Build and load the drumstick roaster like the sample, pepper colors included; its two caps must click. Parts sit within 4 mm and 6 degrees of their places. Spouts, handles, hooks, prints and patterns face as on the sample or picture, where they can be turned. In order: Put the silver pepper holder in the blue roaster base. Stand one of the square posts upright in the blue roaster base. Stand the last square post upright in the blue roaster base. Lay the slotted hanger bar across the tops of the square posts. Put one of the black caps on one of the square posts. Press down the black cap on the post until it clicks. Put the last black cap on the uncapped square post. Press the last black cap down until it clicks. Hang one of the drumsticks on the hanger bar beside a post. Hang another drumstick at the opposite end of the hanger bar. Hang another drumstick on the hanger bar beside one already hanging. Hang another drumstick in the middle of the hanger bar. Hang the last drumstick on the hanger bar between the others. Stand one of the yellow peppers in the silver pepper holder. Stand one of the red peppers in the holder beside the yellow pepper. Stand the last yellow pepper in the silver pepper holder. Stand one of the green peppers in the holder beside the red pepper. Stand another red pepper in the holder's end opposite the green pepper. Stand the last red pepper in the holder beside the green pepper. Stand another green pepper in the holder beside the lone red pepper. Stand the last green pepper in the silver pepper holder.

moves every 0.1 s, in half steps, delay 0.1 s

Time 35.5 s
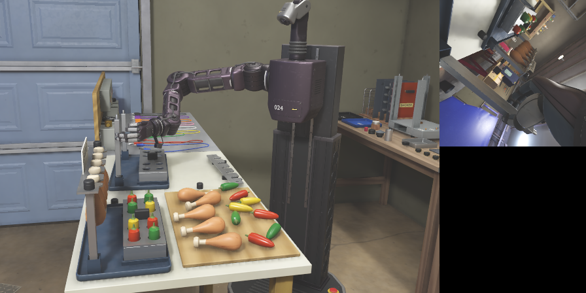C515 R418586591401502484516500401012t512526604i519550606m505551605r491535547l482535543e461553681

R502516500t501518494r500501500
R502518500
R502512500
hold
hold
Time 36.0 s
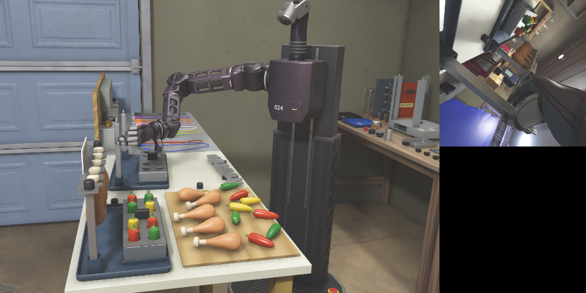C515 R418590592401502484516500401012t512526604i519550606m505551605r491536547l482535543e461555680

hold
R504508501
R506520501
R504530501
R504530501
R502524502
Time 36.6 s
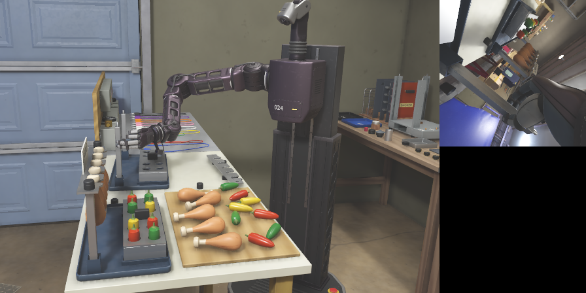C515 R418595592401503484516500401012t512526604i519550606m505551605r491536547l482535543e461557679

R502518500t500514496i499492498m500494498
R504510499t500505499i500497499m500498499
Rt500499500i500501500m500501500
R506500501t500497500i500503500m500503500
R509500502t500495500i500505500m500505500
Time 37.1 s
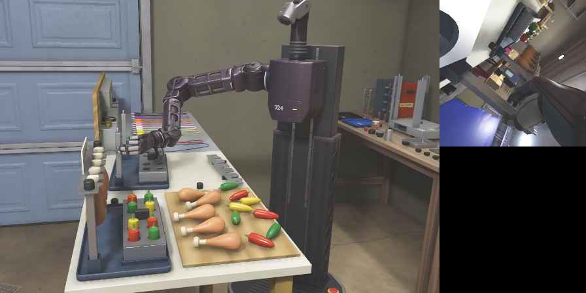C515 R418598592401502484516500401015t512524605i520552606m505552605r491536547l482535543e461558678

R521498504t501492500i500510499m500508500r500500503l500499503
R536498505t501495500i500507499r500499503
R546498507t501498500r500498506l500498505
R546500507i500501500r500499504l500500503
R532498506r500500503
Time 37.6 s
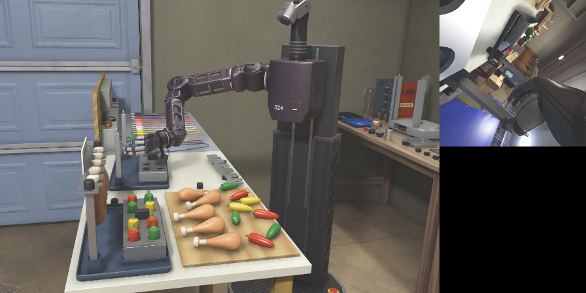C515 R427598593401503484516500401030t512518605i520560605m505560605r492534553l481533547e462558680

R515498501r500500502l501500501
Rl500500501
hold
Rr500500501l500500501
Rr500500501l501499501
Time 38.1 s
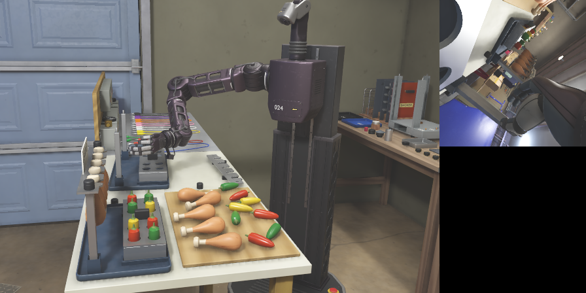C515 R428598594401503484516500401030t513518605i520560605m505560605r492534555l481534549e462559680

R502494500l501500501
R502486500l501500501e500484500
R502474500e500470498
R502460500e500458498
R502452500e500452502
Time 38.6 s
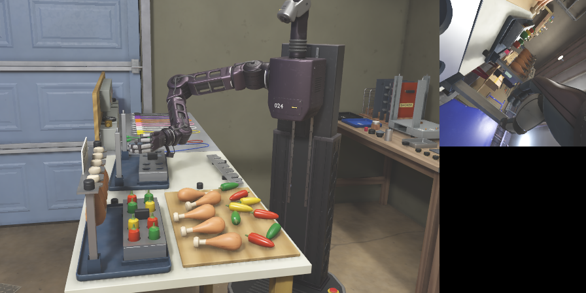C515 R428593593401502484516500401030t513518605i520560605m505560605r492534555l482533550e461554679

R502442500e499446504
R502442500e499450506
R502450500e501456504
R502452500e501456504
R502456500e500456500
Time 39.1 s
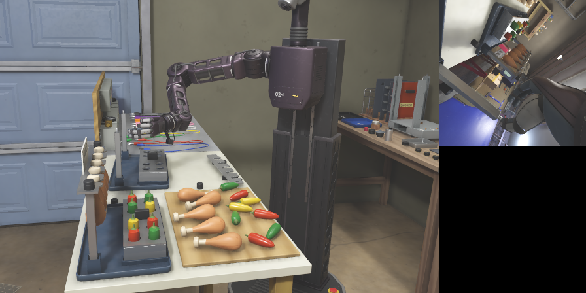C515 R428580593401503484516500401030t513518605i520560605m505560605r492534555l482533550e461542680

R504458499e500456500
R502456500e500454500
R502454500e500454502
R502452500e500454502
R504452499e500454502
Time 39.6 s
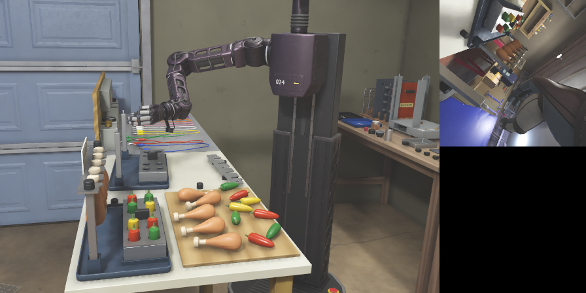C515 R428569593401502484516500401030t513518605i520560605m505560605r492534555l482533550e461530680

R504452499e500452502
R502450500e500450502
R502450500e500450500
R502452500e500452500
R502454500e500452500
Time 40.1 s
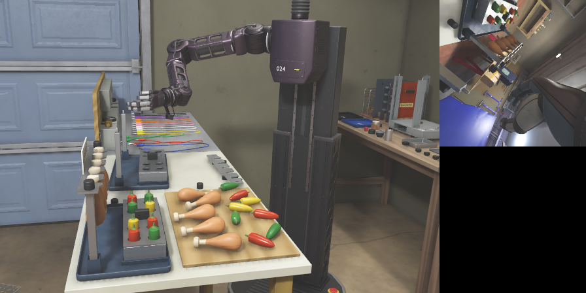C515 R428557593401502484516500401030t513518605i520560605m505560605r492534555l482533550e461518680

R502456500e500454500
R502462500e500456498
R504472499e500466498
R504484499
hold
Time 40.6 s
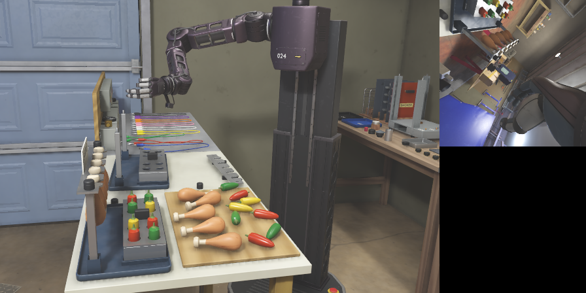C515 R428549594401502484516500401030t513518605i520560605m505560605r492534555l482533550e461509679

hold
hold
hold
B501502500
R502498500 B505511500
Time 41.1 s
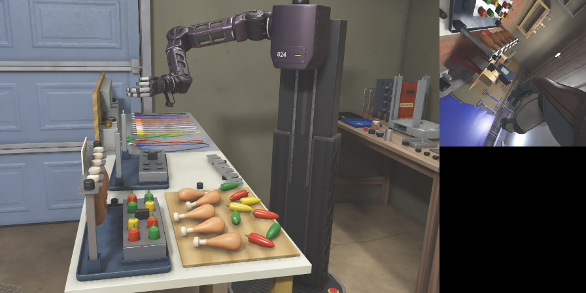C515 R428549593401503484516500401030t513518605i520560605m505560605r492534555l482533550e461510679

B512525500
B519538500
B522544500
B520542500
B516532500
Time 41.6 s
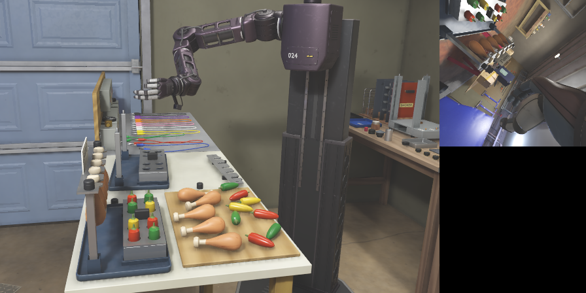C515 R440549575401502483517500401030t513518605i520560605m505560605r492534555l482533550e472510662

B508516500
hold
hold
hold
hold
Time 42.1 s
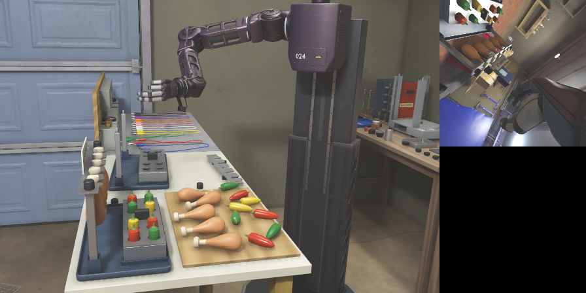C515 R440549574401503484516499401030t513518605i520560605m505560605r492534555l482533550e474510659

hold
hold
hold
hold
R502500502
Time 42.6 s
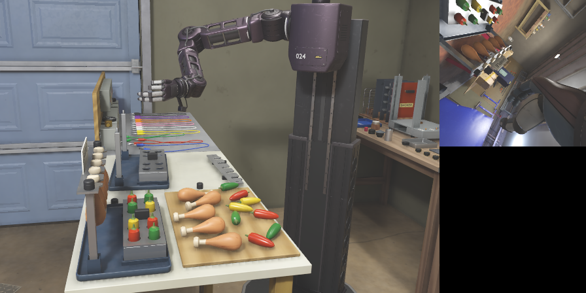C515 R441549572401503484516500401030t513518605i520560605m505560605r492534555l482533550e474510658

R506506501499500496500
R515522503496500489500
R523542512491502477500
R532562520487504466500
R542580528483508454500e510532510
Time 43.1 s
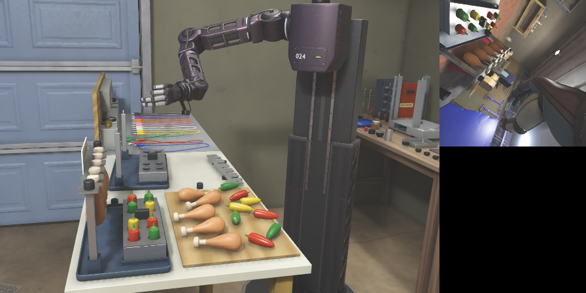C515 R446559575403519485514490401030t513518605i520560605m505560605r492534555l482533550e475512659

R552596539481512445500e513536516
R565610548477516437500e516540519
R575614561474522432500e519540523
R585618571474528428500e522544528
R593614582473534424500e525542534
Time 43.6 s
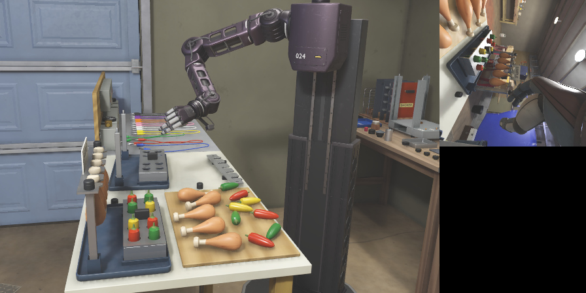C515 R461586588422562490489471405030t513518605i520560605m505560605r492534555l482533550e479522663

R599608589473542424500e528540537
R602598594473548426500e530536541
R601586598476552431500e533532544
R597572601479554437500e534524546
R591560600483556444500e534520546
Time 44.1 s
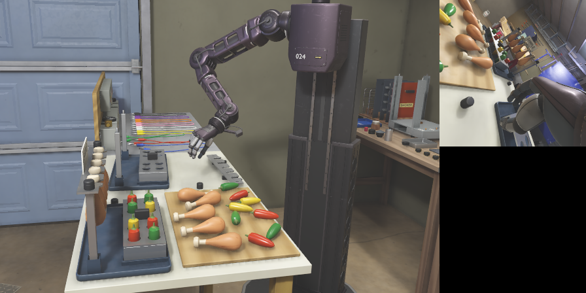C515 R487610611468595495436475428030t513518605i520560605m505560605r492534555l482533550e487530674

R583546592484556452500e531514543
R574536585488552460500e528510539
R561526574491546467500e525504536
R551518561493540475500e520502531
R537510546495530483500e514500522
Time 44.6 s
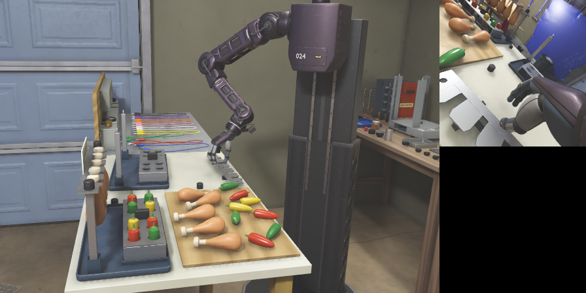C515 R505619632498600491407495463030t513518605i520560605m505560605r492534555l482533550e494533683

R524506530498520488500e509500515
R513502512
R505500503502504498500
hold
R500500498500500500500
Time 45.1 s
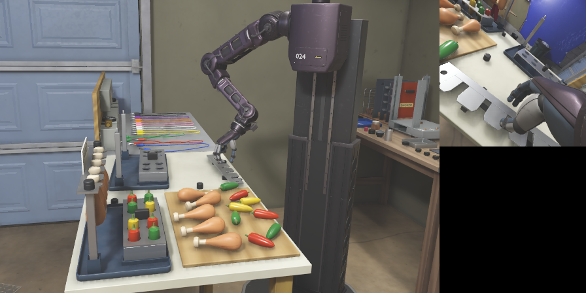C515 R508619636503599490404500472030t513518605i520560605m505560605r492534555l482533550e495533685

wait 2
Rt500497500i500504501m500502500r500500501
Rt500489501i500513502m500509501r500498510l501498505
Rt500479500i499523500m499519501r499507532l500500521
Rt500475498i498523498m499525500r497535545l497519538
Rt500481498i498514498m499521499r498554535l492547533
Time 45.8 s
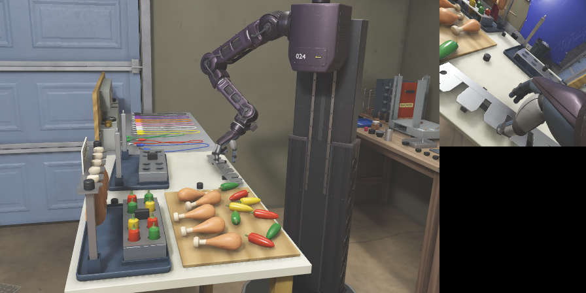C515 R508620636503599490404500472075t512496604i519585605m504582606r490550596l482539581e495533685

Ri499507498m499512499r499549515l494550516
Rr500523501l496537498
Rr500511498l500515495
Rt500509501i500496500m500494500r500496499l501498501
R502504498i500491500m500488500r500491499
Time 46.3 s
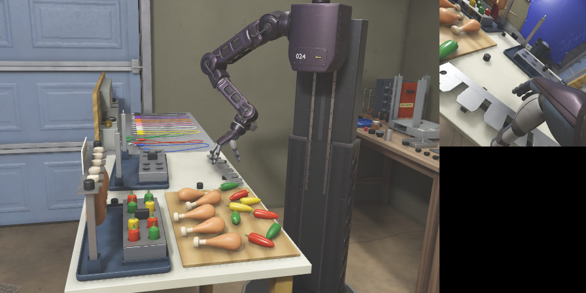C515 R508619636503599490404500472081t513491604i518584606m503588605r489587602l476584587e495533685

R502510498r500494500
R502512498t500505500m500496500r500495500l500498501
R502512500i500500499m500498500
R502518500t500507501m500498500
R500524500t500501500m500498500
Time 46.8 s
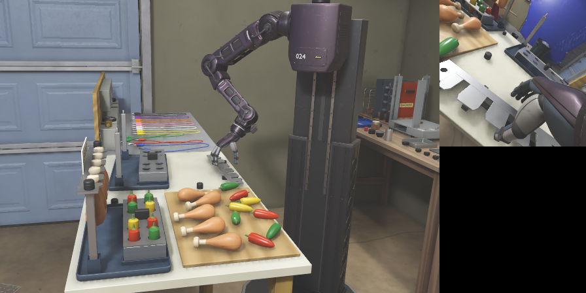C515 R509623636503599490404500472063t513502605i518577605m503578606r489578602l477579590e496535685

R500532498
R500534498
R500528498
R500518498
hold
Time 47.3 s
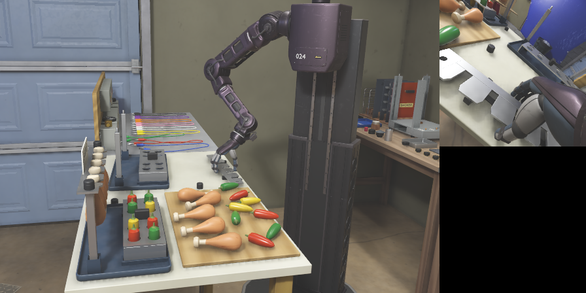C515 R508630636503599490404500472063t512501604i518577605m503577606r489578602l477579590e499539684

hold
Rt500505500i500495500m500495500r500495500l500492502
Rl500491502
Rt500505500i500495500r500495500l500492501
Rt500505500i500495500m500495500r500495500l500495500
Rt500505500i500495500m500495500r500495500l500496500
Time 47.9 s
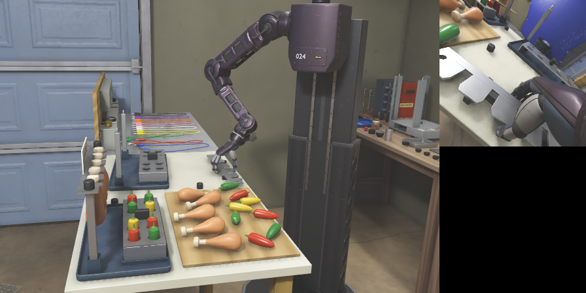C515 R508630636503599490404500472054t513506604i518572605m504573605r489572602l477569592e499539684

Rt500505500i500495500m500495500r500495500l500496500
Rt500499500i500495500m500495500r500495500l500501500
Rt500499500i500495500m500495500r500495500l500501500
Ri500501500m500495500r500495500
Ri500501500m500495500r500495500
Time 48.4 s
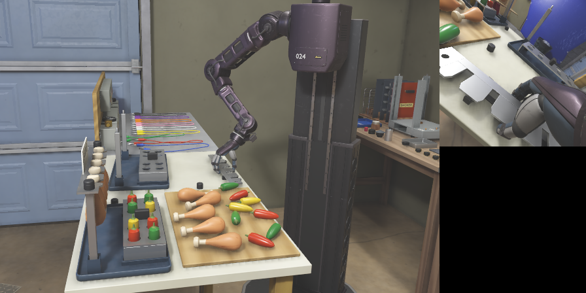C515 R508630636503599490404500472046t513507604i518565605m504565605r490564602l477568592e499539684

Rm500495500r500495500
Rm500495500r500501500
Rm500495500r500501500
Rm500495500
Rt500510500i500495500m500499500r500499500
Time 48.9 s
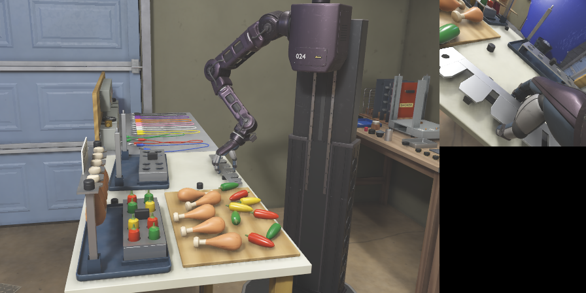C515 R508630636503599490404500472044t513507604i518566605m504560605r489563602l477568592e499539684

Rt501520498i500491499m500497499r500497499
Rt501527496i500487498m500495498r500496499l500499500
Rt501524496m500494498
R502496498t501523495i499484497m500491498r500496499
R502480498i499484497l500498500
R498458498
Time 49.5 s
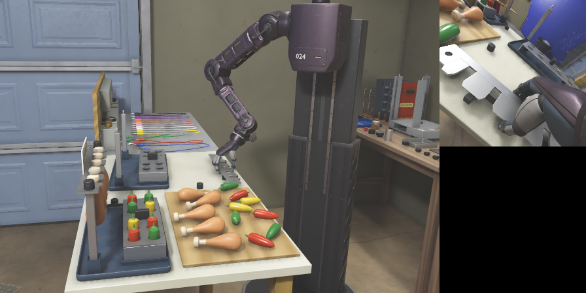C515 R508629636503599490404500472034t513513604i517563605m503556604r489560601l477568592e499539684

R485430499502500500500t501523494i500486497
R471408496
R450404494504502499500m500495499r501498500l501498500
R431410491504504501500
R416420490506504501500
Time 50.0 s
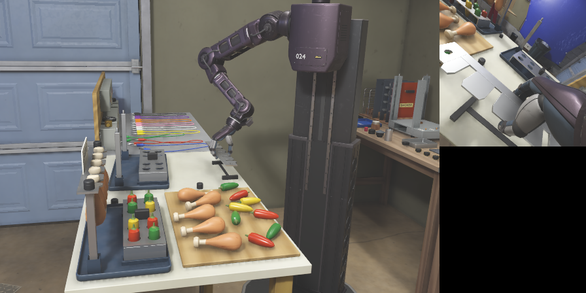C515 R499609635503600492404501474033t513513604i518561605m503555605r490559601l477567592e489521685

R408428489506504501500
R402436489506504501500
R398444489
R394448490504502501500
R394450490506504501500
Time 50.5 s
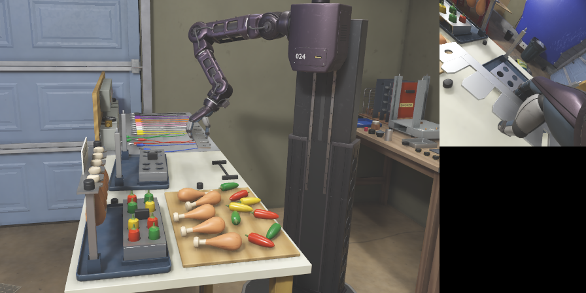C515 R474594633503600496403502476033t513513604i518561605m503555605r490559601l477567592e482499684

R392452491506504501500
R394454490506504501500
R394452490506504501500
R394452488506504501500
R394456488
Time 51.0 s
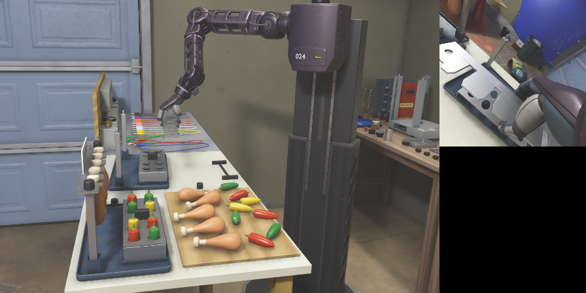C515 R447582631503600501402503480033t513513604i518561605m503555605r490559601l477567592e482490683

R400464489504502501500
R419474491
R444486493
R473494495
hold
